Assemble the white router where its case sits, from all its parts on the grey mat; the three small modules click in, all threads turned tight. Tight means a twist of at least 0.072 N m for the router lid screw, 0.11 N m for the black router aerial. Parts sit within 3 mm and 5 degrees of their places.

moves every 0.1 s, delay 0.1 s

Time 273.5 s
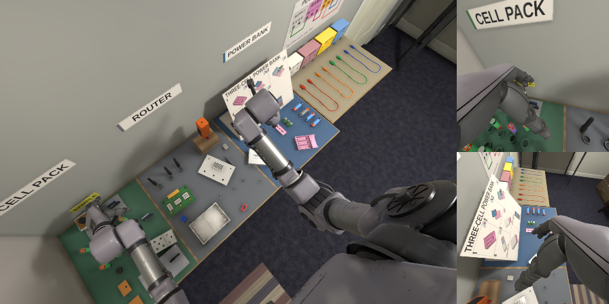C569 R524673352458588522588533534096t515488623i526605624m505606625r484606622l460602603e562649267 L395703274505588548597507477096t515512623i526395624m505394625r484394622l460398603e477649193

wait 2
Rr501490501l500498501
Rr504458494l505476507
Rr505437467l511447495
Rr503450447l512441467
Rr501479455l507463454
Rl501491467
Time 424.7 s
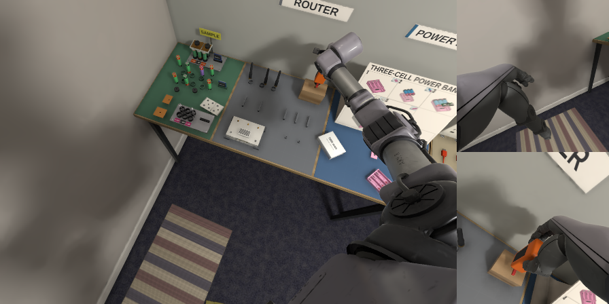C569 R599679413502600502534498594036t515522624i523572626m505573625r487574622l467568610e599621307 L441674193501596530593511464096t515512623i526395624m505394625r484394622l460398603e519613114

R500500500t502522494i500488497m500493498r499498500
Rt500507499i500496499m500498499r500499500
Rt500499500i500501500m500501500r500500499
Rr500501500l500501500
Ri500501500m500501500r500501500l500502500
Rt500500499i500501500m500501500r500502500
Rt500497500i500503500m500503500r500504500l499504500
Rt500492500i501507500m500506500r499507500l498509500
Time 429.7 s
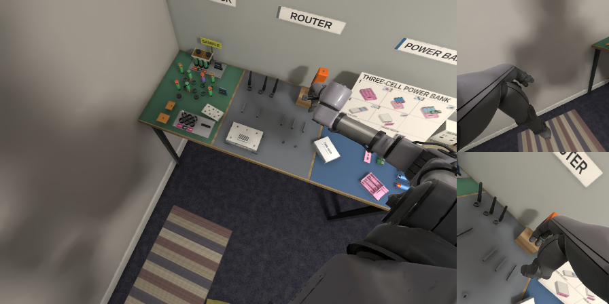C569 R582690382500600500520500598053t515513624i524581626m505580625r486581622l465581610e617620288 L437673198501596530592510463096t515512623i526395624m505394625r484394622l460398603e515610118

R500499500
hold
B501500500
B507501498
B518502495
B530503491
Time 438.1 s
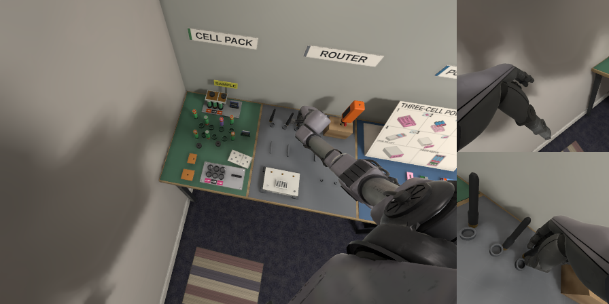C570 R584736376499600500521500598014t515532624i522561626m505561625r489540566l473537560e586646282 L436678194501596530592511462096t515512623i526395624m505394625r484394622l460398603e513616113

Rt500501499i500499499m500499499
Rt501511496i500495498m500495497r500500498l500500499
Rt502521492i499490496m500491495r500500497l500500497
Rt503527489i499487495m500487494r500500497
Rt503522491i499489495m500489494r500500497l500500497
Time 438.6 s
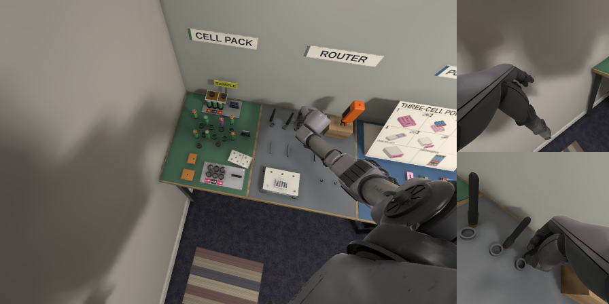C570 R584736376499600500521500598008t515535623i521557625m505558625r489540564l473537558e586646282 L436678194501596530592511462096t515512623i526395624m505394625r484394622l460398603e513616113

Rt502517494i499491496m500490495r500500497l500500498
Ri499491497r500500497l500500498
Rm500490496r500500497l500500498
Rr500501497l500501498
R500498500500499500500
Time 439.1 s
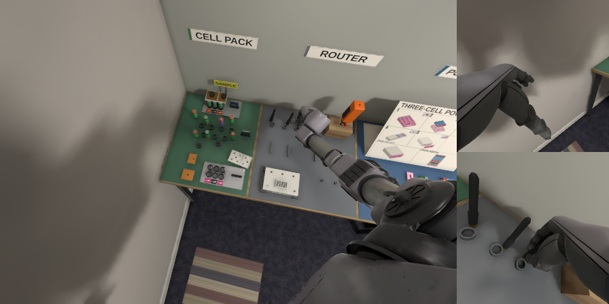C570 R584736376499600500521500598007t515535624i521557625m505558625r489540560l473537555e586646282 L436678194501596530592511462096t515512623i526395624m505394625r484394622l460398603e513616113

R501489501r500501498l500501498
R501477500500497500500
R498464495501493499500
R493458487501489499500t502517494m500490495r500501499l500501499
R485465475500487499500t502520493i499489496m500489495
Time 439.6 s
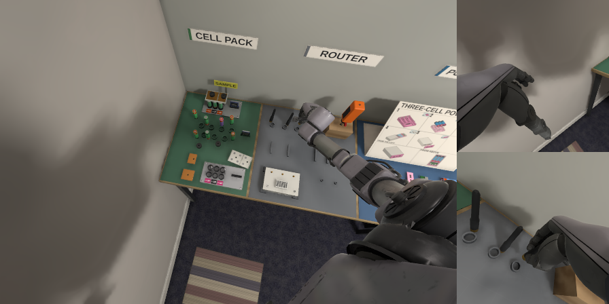C570 R584727375500600501516499599007t515535624i521557625m505558625r488542557l473539552e595644279 L436678194501595530592510462096t515512623i526395624m505394625r484394622l460398603e513616113

R478475465500486500500t503522491i499488495m500488494l500501499
R473487457500486500500t503525490i499487495m500486493
R472495454500485500500
R472499454500486500500
R471500454500486500500
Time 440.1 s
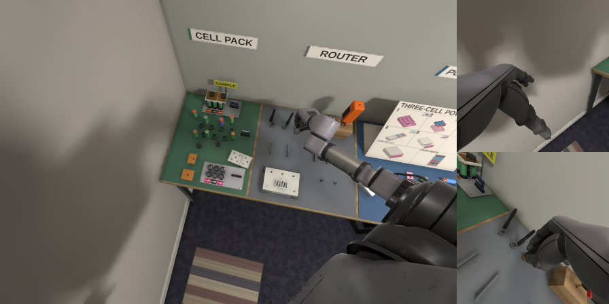C570 R573716358502600502492498600007t515536624i521557625m505558625r488543556l472540551e611638266 L436678194501596530592510462096t515512623i526395624m505394625r484394622l460398603e513616113

R472501455500486500500
R472501454500485500500
R473501455501486500500
R472501455501486500500
R472503455500486500500
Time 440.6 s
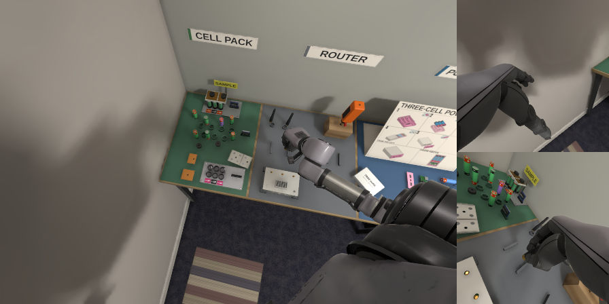C570 R558716335502600504467497594007t515536624i521557625m505558625r488543556l472540551e610641247 L436678194501596530592511462096t515512623i526395624m505394625r484394622l460398603e513616113

R473506457500486500500
R479514466500488500500t503523490i499488495m500487493
R485520476500490500500
R492519488500494500500t502521492i499489496m500488494
R497515496500497501500t502516494i499491496m500490495
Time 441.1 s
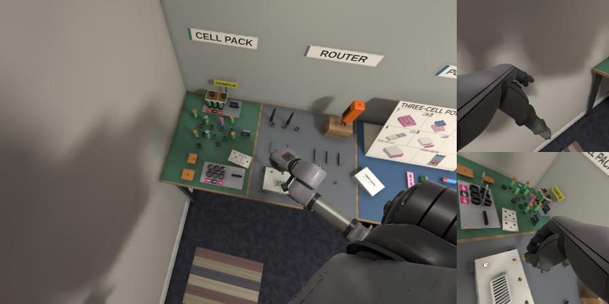C570 R546721316502600505447497585007t515536624i521557625m505558625r488543556l472540551e601645230 L436678194501596529592511462096t515512623i526395624m505394625r484394622l460398603e513616113

R500509499
hold
hold
hold
R500502500
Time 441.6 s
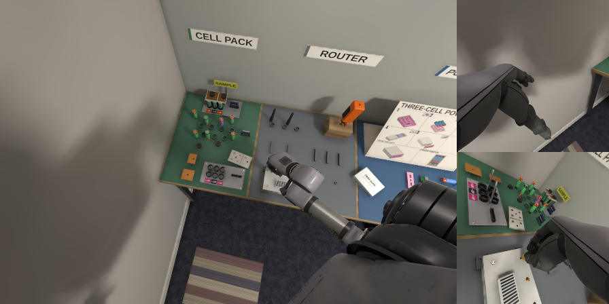C570 R545725315501600505445496583007t515535624i521557625m505558625r488543556l472540551e599646230 L436678194501596530592511462096t515512623i526395624m505394625r484394622l460398603e513616113

R500503500500499500500
R500504500
R500503500
R500503500
R500503500
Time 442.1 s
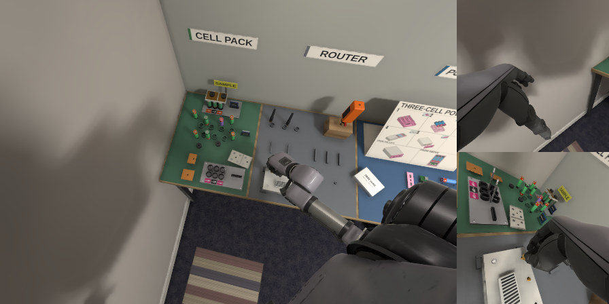C570 R545726315501600505444496583007t515535624i521557625m505558625r488543556l472540551e598646230 L436678194501596530592511462096t515512623i526395624m505394625r484394622l460398603e513616113

R500503500
R500503500
R500503500
R500503500
hold
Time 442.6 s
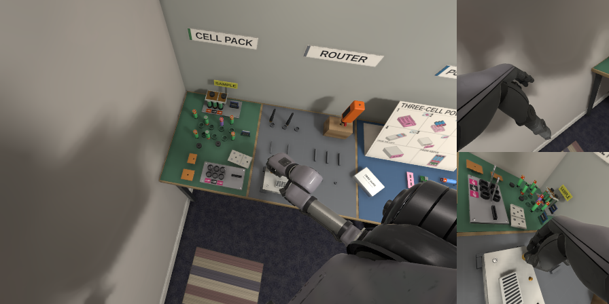C570 R545728315501600505444496583007t515535624i521557625m505558625r488543556l472540551e598646230 L436678194501596530592511462096t515512623i526395624m505394625r484394622l460398603e513616113

Rt502518493m500490495
Rt502521492i499490496m500488494
Rt502524490i499489495m500487493
R500501500499500500500t502523491i499489496m500488494
R501500501497500500500t502519493i499491497m500490495
R502499502495502500500t502517494i499492497m500491495
R501500502496509501500t501515495i500493498m500492496
R500500501498519501500t500509498i500496499m500494498
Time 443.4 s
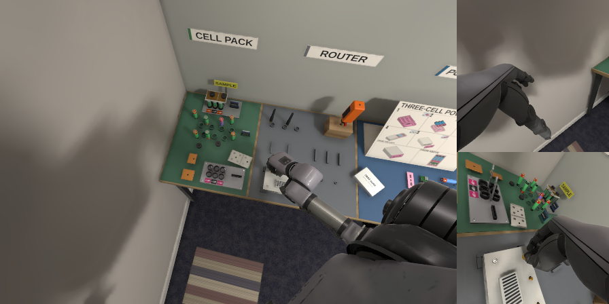C570 R546728315500600501446500584007t515535624i521557625m505558625r488543556l472540551e598646232 L436678194501596530592511462096t515512623i526395624m505394625r484394622l460398603e513616113

R500500500500533500500t501508498
R500501500500544499500t501510497m500494497
R500501500500550499500t501511496i500495498m500493496
R500500500501550500500t501512496
R500500500501552500500m500493497
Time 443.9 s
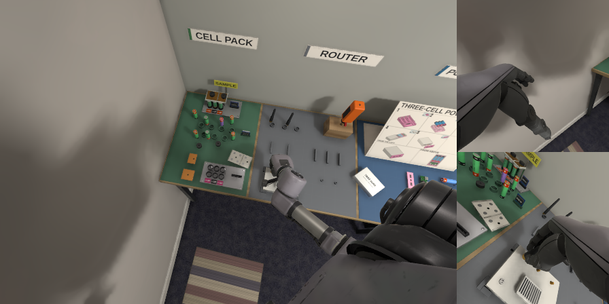C570 R546728315500600499510501600008t515535624i521557625m505558625r488543556l472540551e586650227 L436678194501596530592511462096t515512623i526395624m505394625r484394622l460398603e513616113

R501500500500552500500
R501500501500551499500
R501500501500549499500
R500500500500540499500t501509497i500496499m500494498
R500500500500528500500t501507498i500497499m500495498
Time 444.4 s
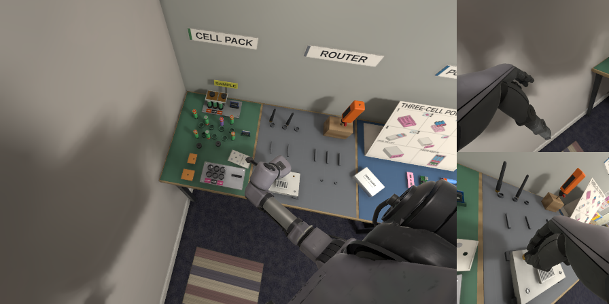C570 R546728315500600501583500555008t515535624i521557625m505558625r488543556l472540551e567656233 L436678194501596530592511462096t515512623i526395624m505394625r484394622l460398603e513616113

R501500500499515500500t500502499i500499499m500498499
Rt500499500i500500499m500500499
Ri500501500m500501500
Rm500501500
Rt500499500i500501500m500501500
Rt500497500i500503500m500503500
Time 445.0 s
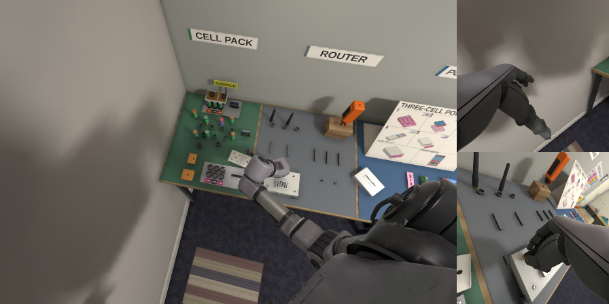C570 R546728315500600500592500539012t515533624i521558625m505560625r488543556l472540551e562657238 L436678194501596530592511462096t515512623i526395624m505394625r484394622l460398603e513616113

Rt500496500i500505500m500505500
Rt500498500m500504500
Ri500504500r500498505l500499504
R500499500r500499505
R500492500500498500500r500499505l500499505
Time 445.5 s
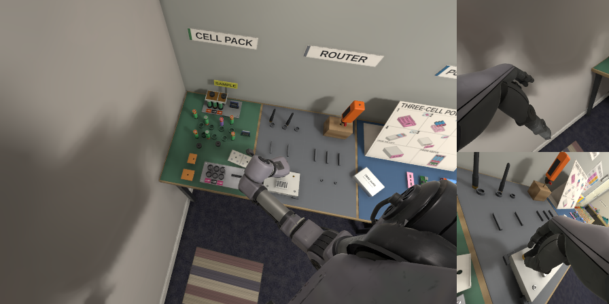C570 R546728315500600500592500539020t515529624i522564625m505565625r488541559l473539553e562657238 L436678194501596530592511462096t515512623i526395624m505394625r484394622l460398603e513616113

R500483500500495500500t500499500r500499505l500499504
R500473500500491500500r500499505l500499504
R500468499500489500500
R500471500500491500500
R500479500500492500500t500501500m500499500l500500501
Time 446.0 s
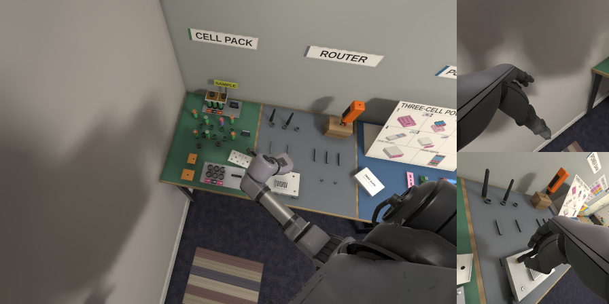C570 R546716315500600500586500550021t515529624i522565625m505565625r489540566l473538559e565656234 L436678194501596530592510462096t515512623i526395624m505394625r484394622l460398603e513616113

R499489500500486500500t500504500i500497500m500497500
R499495499500477500500t501504500i500499500m500499500
R500500499500464500500t501500500i500501500
R501500500500452500500t500501500i500498500m500499500
R501500499500446500500t500503499i500499500
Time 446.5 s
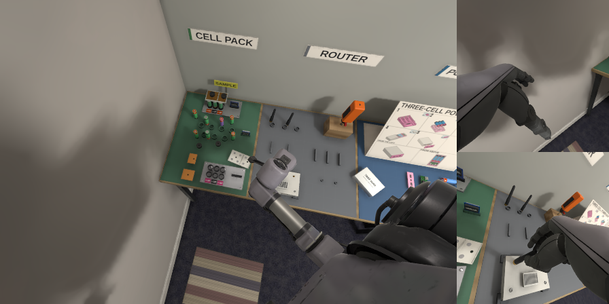C570 R545712315500600499558500581018t515531624i522564625m505563625r489540566l473538560e571654227 L436678194501596530592510462096t515512623i526395624m505394625r484394622l460398603e513616113

R501500499501444501500t500500501i500501500m500499500
R500500500501444501500t500498500i500501500
R501500500500444501500t500503499i500498500m500498499r500500499l500500499
R500499500500443501500t500501500i500500501m500499500r500499500l500499500
R501499500500443501500t500499500i500501500m500501500r500500501
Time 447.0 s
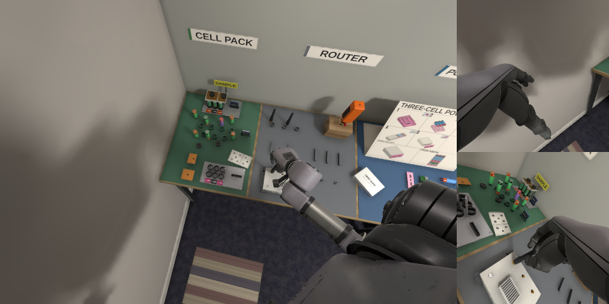C570 R546712315501600500464500593014t515533624i522563625m505561625r489540566l473538559e597646226 L436678194501596530592510462096t515512623i526395624m505394625r484394622l460398603e513616113

R501500501499444501500t500503499i500499499m500498499r500500499l500500499
R501500501499445501500t500499501i500498500m500500501r500501500l500501500
R501499501499445500500t500499501m500500501
R501499501499443500500r500500501l500500501
R500499501498443500500
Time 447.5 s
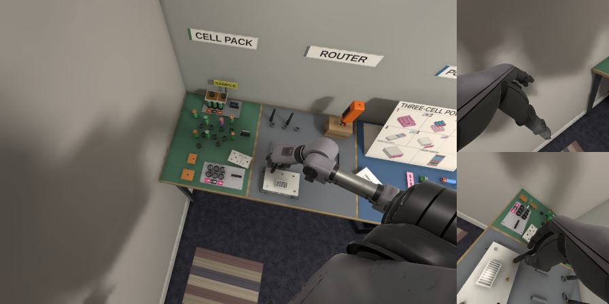C570 R546712315501600501402501521014t515532625i522562625m505561625r489541566l473538559e619633253 L436678194501596530592510462096t515512623i526395624m505394625r484394622l460398603e513616113

R499499501498444501500
R499499500498444501500
R500499501498443500500
R500499501499444499500
R500499501499446499500t500503500i500498500m500498500
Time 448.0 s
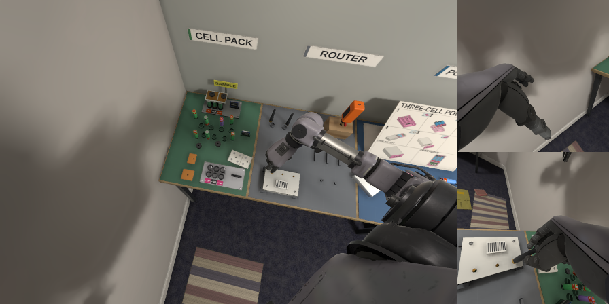C570 R546712315500600501429501430014t515532625i522562625m505561625r489540566l473538560e609637272 L436678194501596530592511462096t515512623i526395624m505394625r484394622l460398603e513616113

R500499500498456499500t500506500i499495500m500495500
R500499500498468499500t500506500i499494500m500494500
R500500500499483498500t500506500i499494500m500494500
Rt500501500i500499500m500494500
Rt500504499i500497499m500499499
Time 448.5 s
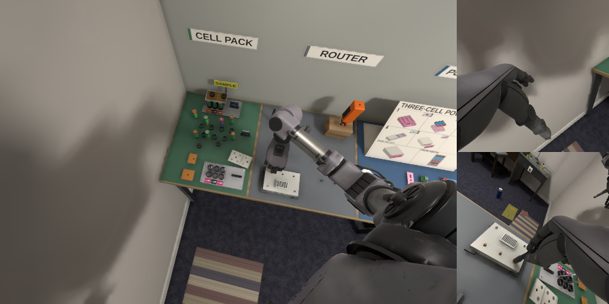C570 R546712315500600500479500402004t515537625i521557626m505555626r489540566l473538560e589648274 L436678194501596530592511462096t515512623i526395624m505394625r484394622l460398603e513616113

Rt501509497i500494498m500498498r500500498l500500499
Rt501512496i499493498m500497498r500500497l500500497
Rt501511496m500497498r500500497
R500500500500506500500i499493497m500496498r500500497l500500497
R500500500500516500500r500500497l500500498
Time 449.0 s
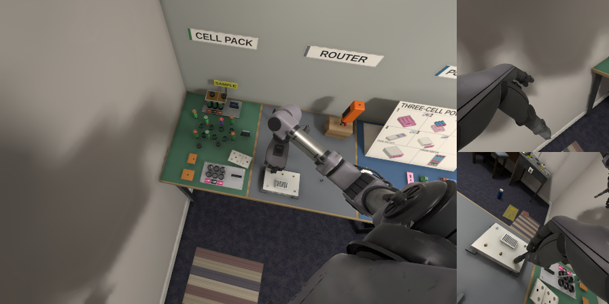C570 R546712315501600500478500402002t515538624i521557626m505554625r489540563l473538557e588648274 L436678194501596530592511462096t515512623i526395624m505394625r484394622l460398603e513616113

R501500500500530500500r500500497l500500498
R501500500500545500500
R501500499501555501500t503513496i499493498m500495498r500501497l500501498
R500500499501558501500t503514496i499492498l500501498
R500500499500560501500t503515495m500494497r500501497l500501498
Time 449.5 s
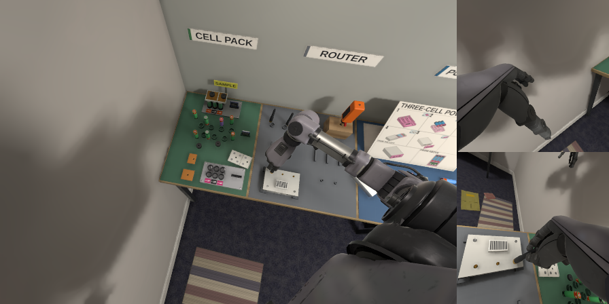C570 R546712315501600501421501439002t514538624i521556626m505554625r488541559l473538554e606640273 L436678194501595530592510462096t515512623i526395624m505394625r484394622l460398603e513616113

R499500499500559501500i499491497r500501498l500501498
R499500499501558501500t503514495
R499500499501558501500r500501499l500501499
R499500499502559501500
R499500500502560500500
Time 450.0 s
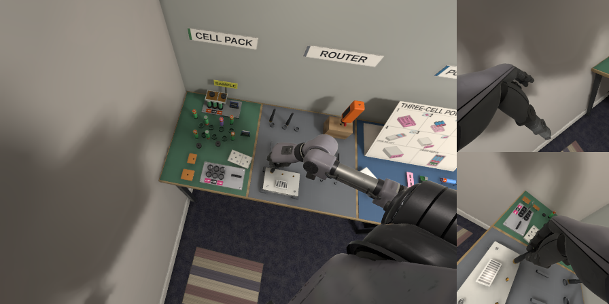C570 R546712315501600499407501536002t515538625i521556626m505554625r488542556l472540551e620633256 L436678194501596530592510462096t515512623i526395624m505394625r484394622l460398603e513616113

R498500499502560500500
R498500500501560500500
R499500501501559500500
R499500501501560499500
R499500501501559498500
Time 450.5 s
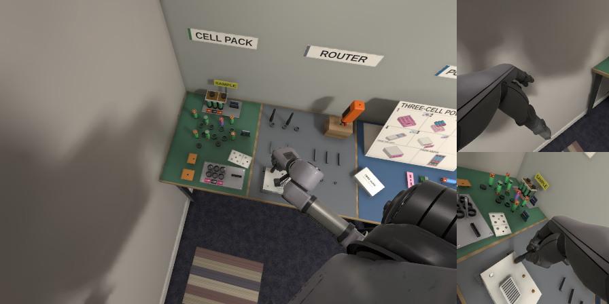C570 R546712315499600499484501599002t515538625i521556626m505554625r488543556l472540551e598645227 L436678194501596529592511462096t515512623i526395624m505394625r484394622l460398603e513616113

R499500501501560499500
R500500501501560499500
R500500501500560499500
R499500501500560499500
R500500501500559499500
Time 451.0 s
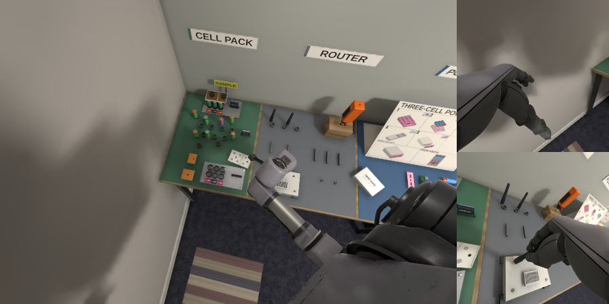C570 R546712315499600500578501563002t515538625i521556626m505554625r488543556l472540551e570654228 L436678194501596530592511462096t515512623i526395624m505394625r484394622l460398603e513616113

R500500500499552499500t502507498i500496498m500497499
R500500500499540499500t500501500i500500501m500500501
Rt500499500i500501500m500501500
R500500499499496499500
R500500499499474499500t500500499i500501499m500501499
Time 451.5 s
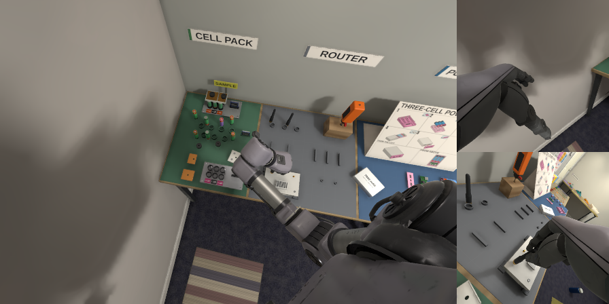C570 R546712316500600501600500503005t514536625i521557626m505555625r488543556l472540551e560657244 L436678194501595530592511462096t515512623i526395624m505394625r484394622l460398603e513616113

R500500499499455500500t500499500i500502500m500501500
R500500499500446500500t500495500i501505500m500506500
R500500499500441500500i501506499m500508500r500498505l500499504
R500500499501440500500i500503499m500505500r500499505l501498505
R501499500501441500500t501499500r500500506l501498506
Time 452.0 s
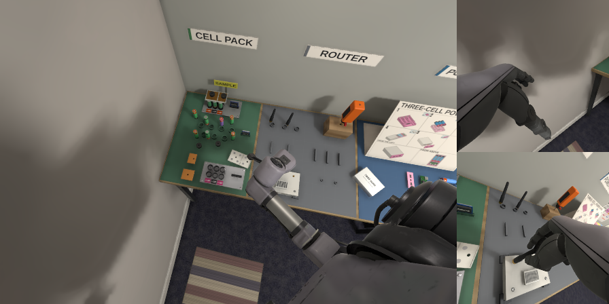C570 R545713315500600499565501576015t514532625i522563625m505562625r488541558l473539554e569655228 L436678194501596530592510462096t515512623i526395624m505394625r484394622l460398603e513616113

R501499500501440501500i500499500m500499500r500499505l500499504
R500499500500440501500i500499500r500499504l500500503
R501499500500441501500r500499503
R500499500500441501500
R501500500500440501500
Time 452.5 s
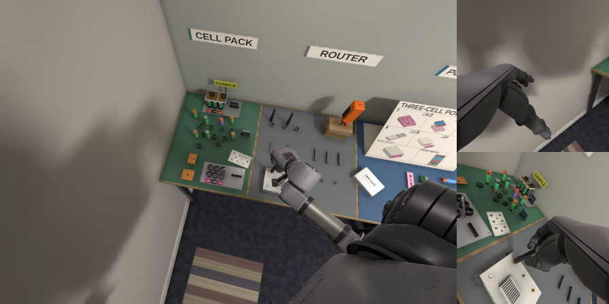C570 R546713315501600500466501594015t515532625i522562625m505561625r489540565l473538559e596646226 L436678194501596530592510462096t515512623i526395624m505394625r484394622l460398603e513616113

R501499500500442501500
R500499500499440501500
R500499501499440501500
R500499501499440501500
R500499500498440500500
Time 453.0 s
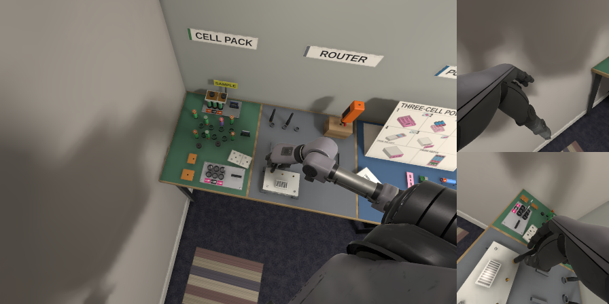C570 R546713315501600501402501519015t515532625i522562625m505561625r489540566l473538559e619634253 L436678194501595530592510462096t515512623i526395624m505394625r484394622l460398603e513616113

R500498500498441500500
R499498500498441501500
R500499501498441500500
R499499501499440500500
R499499501499448500500t500505499i500497500m500497500
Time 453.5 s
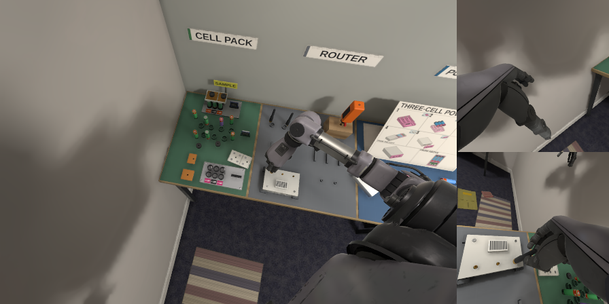C570 R546713315500600501434501425015t515532625i522562625m505561625r489540566l473538559e607639273 L436678194501596530592511462096t515512623i526395624m505394625r484394622l460398603e513616113

R500499500498459499500t500506499i500496500m500496500
R500499500498475498500t500505500i500496500m500496500
R499499500499488499500t500503500i500495500m500496500
R500499500500496499500t500503500i500495500m500496500
Rt500499500i500500499m500495500
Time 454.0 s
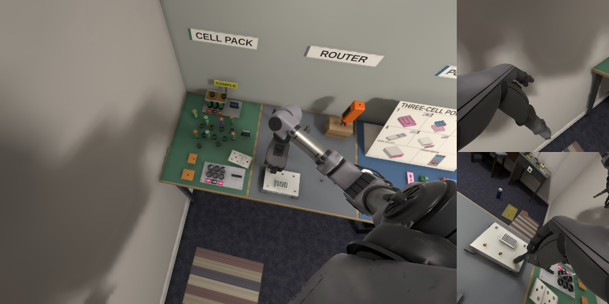C570 R546712315499600500479500402005t515537624i521557626m505556625r489540566l473538559e589648274 L436678194501596530592511462096t515512623i526395624m505394625r484394622l460398603e513616113

Rt500505498i500499499m500499499
Rt501511497i500497499m500498498r500500498l500500498
R500500500500506500500t501511497i500496499r500500497
R500500500500516500500t501508497m500497498r500500497l500500497
R501500500500530500500i500495498m500496498r500500497
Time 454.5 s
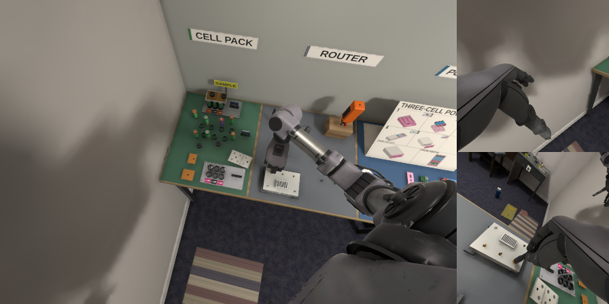C570 R546712315500600500473500404003t515538624i521557625m505556625r489540563l473538557e589648274 L436678194501596530592511462096t515512623i526395624m505394625r484394622l460398603e513616113

R501500500500544500500t501508497i500494498m500495498r500500497l500500498
R501500499500555500500t501509497l500500498
R500500499501558501500t502511497r500501497l500500498
R499500499501560501500t502512496i500494498m500495498l500501498
R500500499501560501500r500501497l500501498
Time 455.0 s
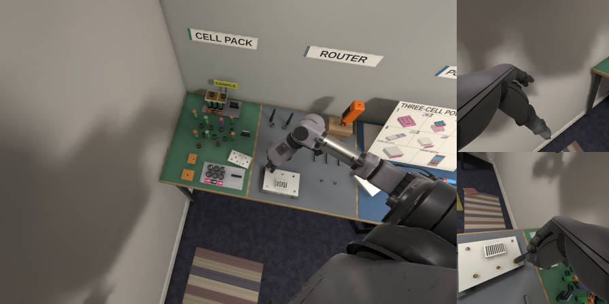C570 R546713315502600500410501457002t515538624i521556625m505555625r488541559l473538554e611637271 L436678194501595530592510462096t515512623i526395624m505394625r484394622l460398603e513616113

R499500499501558501500l500501498
R499500499501559501500
R499500499501559501500r500501499l500501499
R499500500502560501500
R499500500502559500500
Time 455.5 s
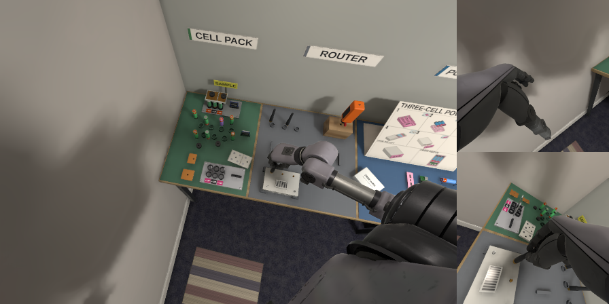C570 R546713315500600499417501556002t515538624i521556625m505555625r488542556l472539552e617635249 L436678194501596530592510462096t515512623i526395624m505394625r484394622l460398603e513616113

R499500500501559499500
R499500500501560499500
R499500501501559499500
R499500501501559499500
R499500501501559499500
